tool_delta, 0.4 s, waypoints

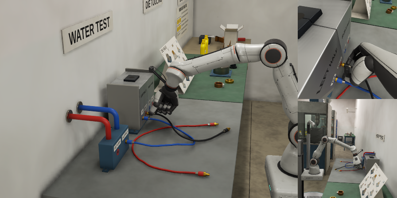R 0 732 1700, -53 83 -15, 28 33 90, 0, tips 25 50 153, 27 81 156, 9 63 90, -14 61 80, -32 59 73. Base. Camera 777, -1 35 94, 100 2 0

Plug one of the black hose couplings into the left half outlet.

R515496505500500500499t506532482i507469479m500500500r500500500l501500500 B500500500
